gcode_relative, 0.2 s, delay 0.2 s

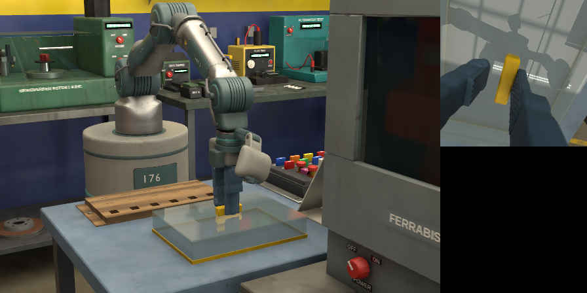R 747 -77 61, -1 0 -100, 100 -2 -1, 30. Base. Camera 1811 -702 499, -85 48 -24, 49 87 0

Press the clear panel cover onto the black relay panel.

G91 G1 X0.0 Y0.0 Z0.0 A0.0 B0.0 C0.0 S0.0
